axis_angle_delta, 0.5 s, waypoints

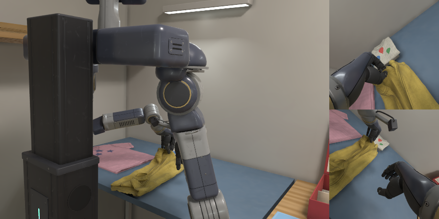R 356 -35 123, 5 12 -99, 96 26 7, 36, tips 15 21 124, 21 72 125, 4 72 125, -12 73 122, -28 75 109. L 539 160 84, 10 1 -100, -99 -9 -10, 0, tips 15 -46 121, 16 -59 126, 4 -57 124, -13 -51 122, -28 -54 109. Base. Camera -479 -601 484, 78 61 -16, 62 -78 4

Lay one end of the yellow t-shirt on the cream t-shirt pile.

right position: 0.0 0.0 0.0; gripper: 3.7; thumb: 0.0 -0.1 0.0; little: 0.0 0.0 0.0
left position: 6.2 0.6 3.5; rotation: 0.10 -1.00 0.01 5.3; thumb: 0.5 -2.5 -1.4; index: 0.3 2.2 -0.9; middle: 0.0 0.9 -0.4; ring: 0.0 0.0 0.0; little: 0.0 0.0 0.0
